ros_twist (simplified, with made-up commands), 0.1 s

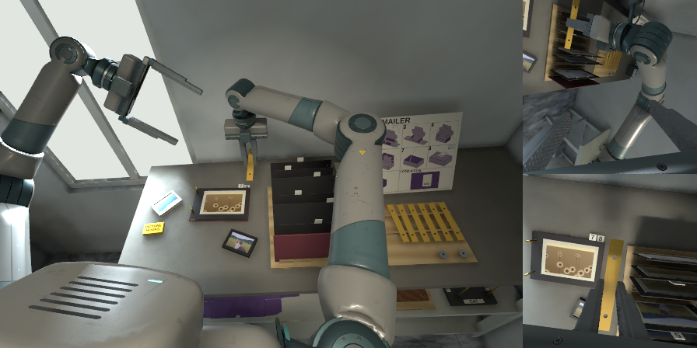R 703 -145 228, -1 0 -100, -15 -99 0, 20. L 598 -1 513, -25 -80 -55, 35 -60 72, 127. Base. Camera 19 -142 907, 67 -3 -74, -12 -99 -6

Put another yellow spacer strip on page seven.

right_twist: {linear: {x: 0.072, y: 0.217, z: -0.145}, angular: {x: 0.00, y: 0.00, z: 0.00}}
right_gripper: {position: 0.000}
left_twist: {linear: {x: 0.000, y: 0.000, z: 0.000}, angular: {x: 0.00, y: 0.00, z: 0.00}}
left_gripper: {position: 0.127}
cmd_vel: {linear: {x: 0.000, y: 0.000}, angular: {z: 0.00}}
